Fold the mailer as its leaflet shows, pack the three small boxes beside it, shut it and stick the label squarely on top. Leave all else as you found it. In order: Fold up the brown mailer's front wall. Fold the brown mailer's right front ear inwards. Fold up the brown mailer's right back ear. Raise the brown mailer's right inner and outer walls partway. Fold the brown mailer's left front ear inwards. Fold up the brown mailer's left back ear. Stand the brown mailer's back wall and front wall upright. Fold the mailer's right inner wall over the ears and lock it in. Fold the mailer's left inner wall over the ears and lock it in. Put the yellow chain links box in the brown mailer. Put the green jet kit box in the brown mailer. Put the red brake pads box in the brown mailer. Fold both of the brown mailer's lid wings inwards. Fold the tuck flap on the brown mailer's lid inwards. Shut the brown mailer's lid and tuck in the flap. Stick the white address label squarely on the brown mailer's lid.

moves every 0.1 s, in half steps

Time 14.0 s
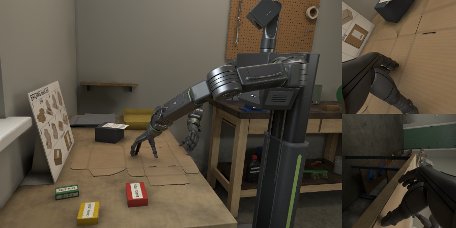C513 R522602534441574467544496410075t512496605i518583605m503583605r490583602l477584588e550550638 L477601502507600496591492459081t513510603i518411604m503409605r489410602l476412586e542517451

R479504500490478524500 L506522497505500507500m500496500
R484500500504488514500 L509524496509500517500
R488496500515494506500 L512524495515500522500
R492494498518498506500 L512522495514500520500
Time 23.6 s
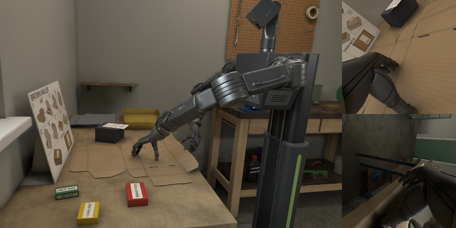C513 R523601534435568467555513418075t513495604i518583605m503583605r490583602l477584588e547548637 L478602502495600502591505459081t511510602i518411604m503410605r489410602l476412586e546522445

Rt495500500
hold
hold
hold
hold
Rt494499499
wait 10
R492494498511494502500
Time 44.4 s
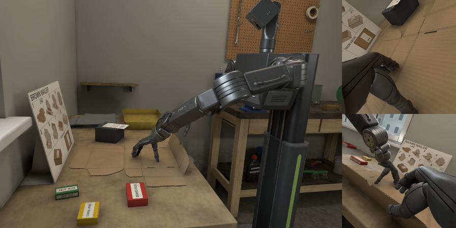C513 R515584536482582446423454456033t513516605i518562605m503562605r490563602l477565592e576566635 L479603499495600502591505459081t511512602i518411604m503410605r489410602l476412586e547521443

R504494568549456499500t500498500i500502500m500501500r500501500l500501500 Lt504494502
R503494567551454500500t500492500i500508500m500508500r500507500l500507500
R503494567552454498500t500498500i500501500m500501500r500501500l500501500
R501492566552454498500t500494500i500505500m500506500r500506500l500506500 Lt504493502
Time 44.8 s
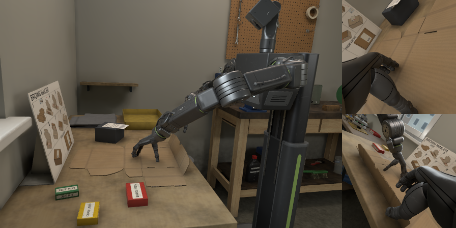C513 R516584547492594466437469429043t513511605i518567605m503567605r490568602l477569592e561545647 L479603499495600502591505459081t512512603i518411604m503410605r489410602l476412586e547521443

R502490564550456497500t500498500i500502500m500502500r500502500l500502500 Lt504493502
R502490559549456499500t500493500i500507500m500507500r500508500l500504500 Lt505493503
R504490553548456498500t500492500i500508500m500508500r500508500l500505499 Lt505492503
R504492537536466498500
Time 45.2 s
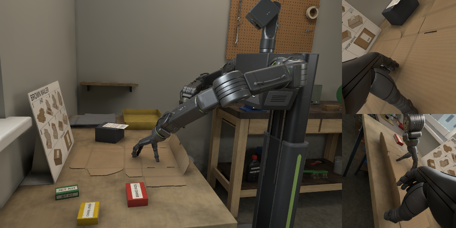C513 R516583557498600491455491411059t512504605i518575605m503576605r489576602l477576591e555533651 L479603499495600502591505459081t512512603i518411604m503410605r489410602l476412586e547521443

Rl500504499 Lt505492503
hold
hold
Lt505492503
R499500497
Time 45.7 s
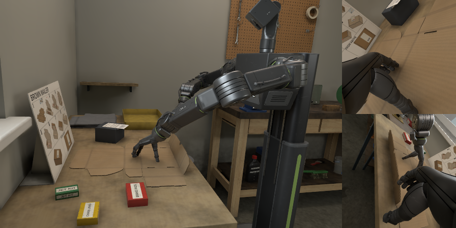C513 R517582559499600497461497408063t512501605i518577605m503578605r489578602l477579590e553531651 L479603499495600502591505459081t512511603i518411604m503410605r489410602l476412586e547521443

R503504499499504502500 Lt506491503
R518522501496524507500
R535542504491546511500r500499500
R540560503486562515500t500505500i500497500m500498500
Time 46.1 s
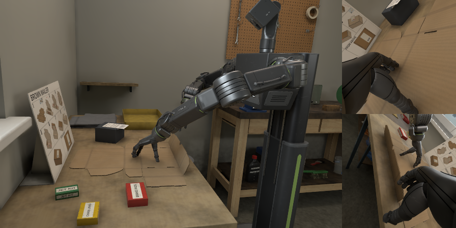C513 R519586560495600495449494414063t512501605i518577605m503578605r489577602l477579590e555532651 L479603499495600502591505459081t512511603i518411604m503410605r489410602l476412586e547521443

R533566499483570518500t500501500i500499500m500499500l500499500
R514566492482574519500t500506500i500497500m500498500 Lt506490503
R493562489483572518500t500499500i500501500m501500500
R473544487487554513500t500498500m501500500l500499501
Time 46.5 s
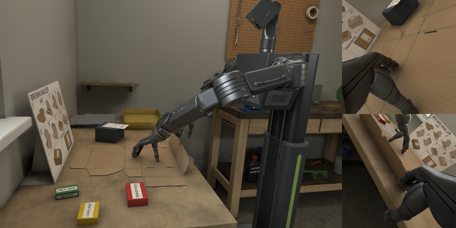C513 R521596559484598490423481439058t513505605i518575605m504576605r489577602l477578590e564543650 L479603499495600502591505459081t512511603i518411604m503410605r489410602l476412586e547521443

R459524487m500501500
R450508487497516505500
R444500485499506502500l500501500
R438488480494506494500
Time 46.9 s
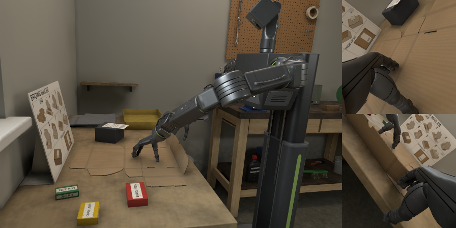C513 R513598557480597490417478448061t512502605i518576605m504576605r489577602l477577591e564550646 L479603499495600502591505459081t513511603i518411604m503410605r489410602l476412586e547521443

R435480469488504486500
R436474455483496481500 Lt506489503
R444474442483486478500
R460478430488474481500e432496462
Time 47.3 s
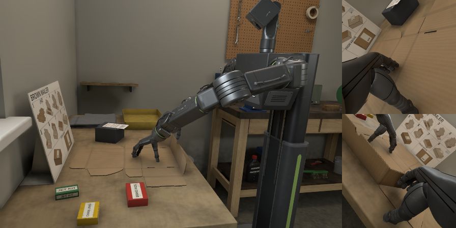C513 R504595550490598482417482448061t512502605i517575606m503577605r489577602l477578591e557552641 L479603499495600502591505459081t513511603i518411604m503410605r489410602l476412586e547521443

R477482424493466484500
R499490423505462491500
R516498428517462498500 Lt506488503
R535504440524464503500
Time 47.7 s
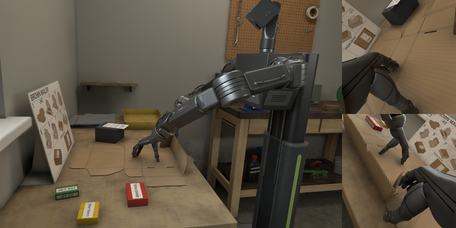C513 R504594539498599484428488432061t512502605i517575606m503577605r489577602l477578591e547552634 L479603499495600502591505459081t513512603i518411604m503410605r489410602l476412586e547521443

R546510453526468504500i501502500
R547512467520476502500
R539512481515482502500 Lt506488503
R517500494
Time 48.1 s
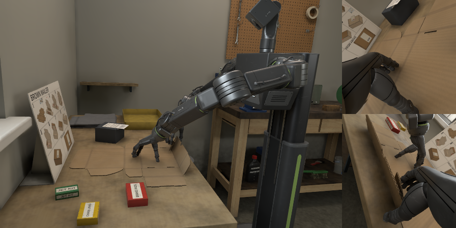C513 R510596535498600494437494423062t512502605i518577606m503577605r489577602l477578591e544554629 L479603499495600502591505459081t513511603i518411604m503410605r489410602l476412586e547521443

R495486501 Lt506488503
R478474506
R464464509t500498500i500502500m500501500r500501500l499502499 Lt506487503
R446436521505512499500i500502499
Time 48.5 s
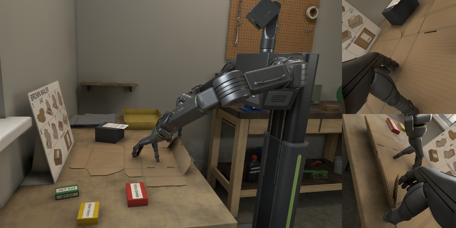C513 R507592536498600495438495422064t512501605i518578605m503577605r489577602l477577591e542553629 L479603499495600502591505459081t513511603i518411604m503410605r489410602l476412586e547521443

R424412534509526496500t500497500i500503499m500502500r500503500l499503499
R397412553514538496500i500501500m500502500
R377432567515542495500t500498500i500502501m500503500r500503500l500504498
R367472577516544496500
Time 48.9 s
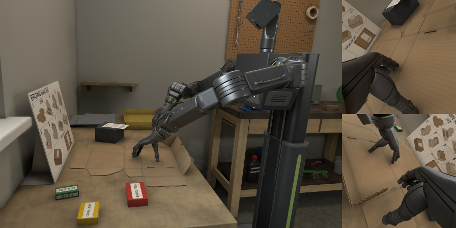C513 R492580544500600502425501434069t512498605i518581605m503580605r489580602l477580590e536546628 L479603499495600502591505459081t513511603i518411604m503410605r489410602l476412586e547521443

R365508581516544496500t500498500i500502500m500503500r500503500l500503499 Lt505487503
R374552572516544496500t500498500
R392588562516544496500t500498500m500502500l499504498 Lt505487504
R424602539515538497500i500501500e489526459
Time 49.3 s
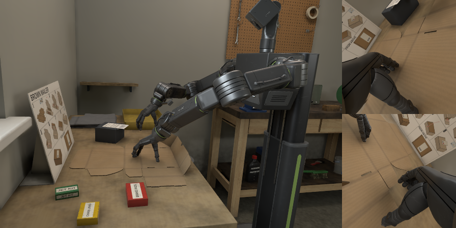C513 R473587555505599509412509453074t512496605i518582605m503582605r489583602l477581589e533545625 L479603499495600502591505459081t513511603i518411604m503410605r489410602l476412586e547521443

R456596520513530498500e494528462
R481568505509520501500e497520473
Lt506486504
hold
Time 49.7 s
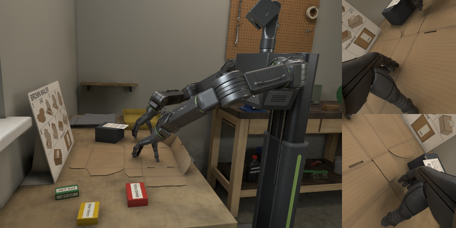C513 R469597556507599513408511464074t512496605i518583605m503583605r489583602l477581589e532549620 L479603499495600502591505459081t513510603i518411604m503410605r489410602l476412586e547521443

hold
hold
hold
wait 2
R501518498
